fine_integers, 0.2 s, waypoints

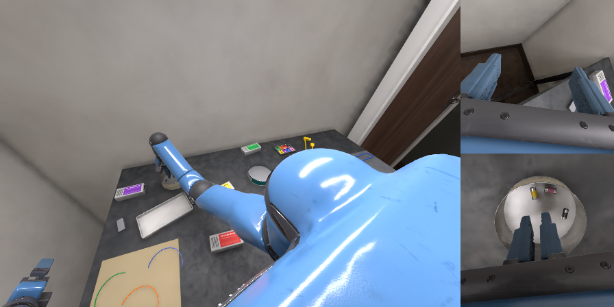R 689 -236 66, -1 1 -100, 54 84 0, 14. L 549 263 130, 81 8 -58, 40 -79 45, 94. Base. Head -46 41. Camera 88 -61 694, 52 -54 -66, -72 -69 0
68863,-23553,6634,-8830,-30003,-53,1398,54878,26339,12954,24546,8819,13094,9400,0,0,0,-8084,7217

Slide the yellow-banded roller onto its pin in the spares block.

68250,-23177,4396,-8851,-30073,16,1398,54881,26329,12954,24547,8818,13095,9400,4,4,-2,-8068,7221
